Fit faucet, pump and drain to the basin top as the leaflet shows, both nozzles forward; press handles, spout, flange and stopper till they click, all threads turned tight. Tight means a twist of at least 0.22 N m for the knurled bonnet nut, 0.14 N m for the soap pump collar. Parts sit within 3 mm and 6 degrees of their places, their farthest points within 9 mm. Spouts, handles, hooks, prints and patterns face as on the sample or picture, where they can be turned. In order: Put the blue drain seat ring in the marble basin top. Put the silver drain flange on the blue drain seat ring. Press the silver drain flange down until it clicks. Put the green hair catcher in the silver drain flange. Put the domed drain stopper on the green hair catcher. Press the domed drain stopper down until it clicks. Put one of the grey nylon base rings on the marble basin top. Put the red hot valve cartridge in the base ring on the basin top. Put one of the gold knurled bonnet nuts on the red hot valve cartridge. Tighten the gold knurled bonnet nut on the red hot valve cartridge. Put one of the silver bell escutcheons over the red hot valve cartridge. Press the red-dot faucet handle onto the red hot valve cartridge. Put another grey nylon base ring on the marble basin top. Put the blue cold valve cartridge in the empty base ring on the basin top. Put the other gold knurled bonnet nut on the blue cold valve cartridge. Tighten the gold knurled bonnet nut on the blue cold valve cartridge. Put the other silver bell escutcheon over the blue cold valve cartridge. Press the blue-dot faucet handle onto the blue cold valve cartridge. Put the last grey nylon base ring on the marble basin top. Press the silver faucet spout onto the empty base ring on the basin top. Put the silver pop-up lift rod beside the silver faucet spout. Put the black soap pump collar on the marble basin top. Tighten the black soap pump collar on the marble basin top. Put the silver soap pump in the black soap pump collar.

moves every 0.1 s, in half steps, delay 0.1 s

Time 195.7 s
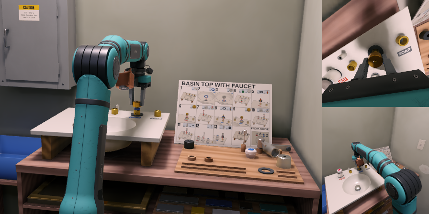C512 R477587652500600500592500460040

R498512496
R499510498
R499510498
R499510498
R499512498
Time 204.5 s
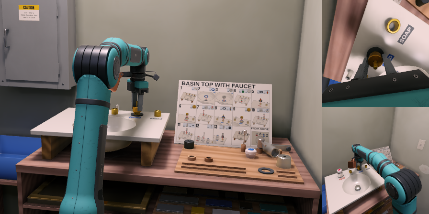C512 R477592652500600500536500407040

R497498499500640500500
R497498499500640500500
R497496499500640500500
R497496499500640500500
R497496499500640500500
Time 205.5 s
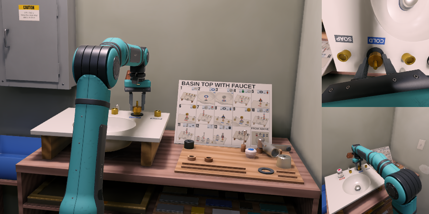C512 R477592652500600500400500493040

R497496499500640500500
R497496499500640500500
R497496499500640500500
R499496498500640500500
R499496498500638500500
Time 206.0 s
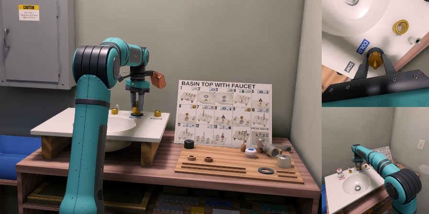C512 R477592652500600500448500586040

R499496498500638500500
R499496498500638500500
R499496498500640500500
R499496498498640501500
R499496498498640501500
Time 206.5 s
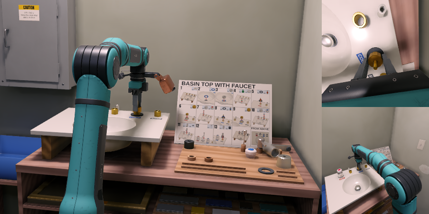C512 R477592652500600500543500590040

R499496498498640501500
R499496498498634501500
R499496498498610501500
R499496498498576501511
R499496498498530501500
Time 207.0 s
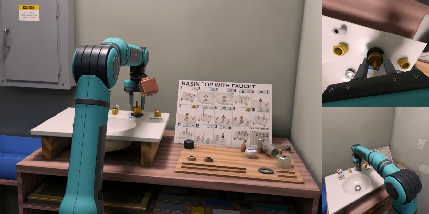C512 R477592652500600500596500527040

R499498498500486500500
R499500498500436500500
R498500496501398502500
R498498496500372500500
R499498498500364500500
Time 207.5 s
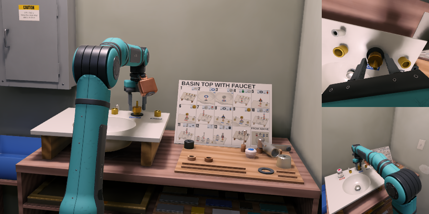C512 R477592652500600500592500538051

R497498499502360499500
R497498499502360499500
R498496496502360499500
R498496496502362499500
R499496498500362500500
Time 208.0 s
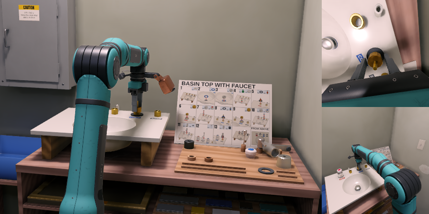C512 R477592652500600500510500599051

R499498498500362500500
R499498498502360499500
R499498498503360501500
R499496498503360501500
R499498498501360502500
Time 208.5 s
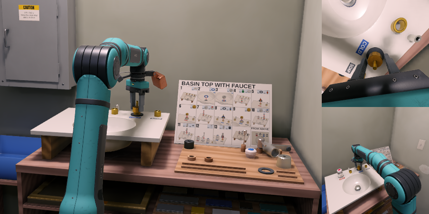C512 R477592652500600500429501571051

R499498498500362500500
R499498498500362500500
R499496498503362501500
R499496498501360502500
R499496498501360502500
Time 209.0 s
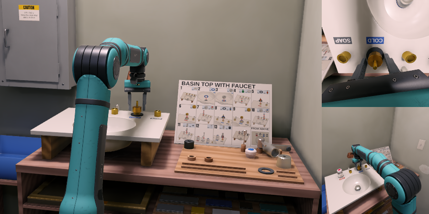C512 R477592652501600500402500480051

R499498498500360500500
R499498498500362500500
R499498498500362500500
R499498498501362502500
R499498498501360502500
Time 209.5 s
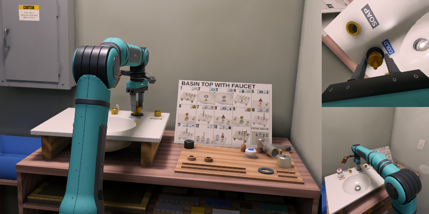C512 R477592652500600500463500407051

R499498498500360500500
R499496498500360500500
R499496498500362500500
R499498498500366500500
R499498498500390500500
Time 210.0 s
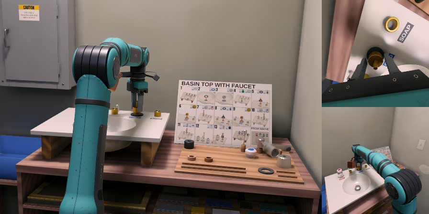C512 R477592652500600500565500424051

R499498498500420500500
R499496498500456500500
hold
hold
hold
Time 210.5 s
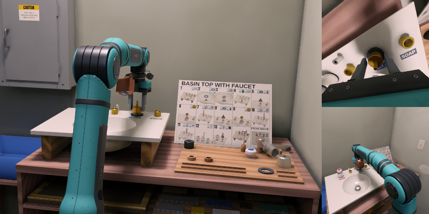C512 R477592652499600500592501461051

hold
R498498496499516498485
R498498496499534498500
R498498496500572500500
R497498499500604500500
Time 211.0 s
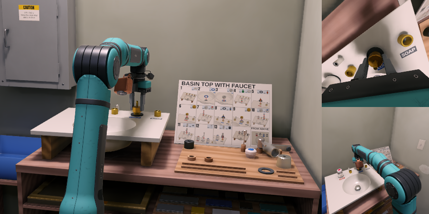C512 R477592652500600500587500451040

R497498499500628500494
R497498499500636500500
R497498499500638500500
R497498499500638500500
R497498499500640500500
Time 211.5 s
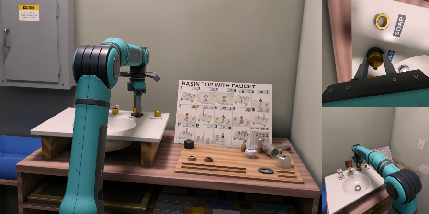C512 R477592652500600500507500400039

R497498499500640500500
R497498499500640500500
R497498499500638500500
R497498499500638500500
R497498499500638500500
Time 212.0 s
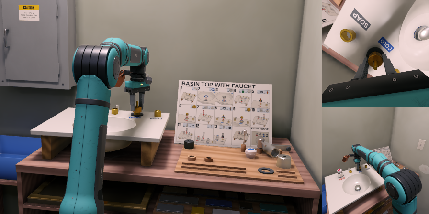C512 R477592652500600500421500439039

R497498499500640500500
R497498499500640500500
R499498498500640500500
R499498498500640500500
R499496498500640500500
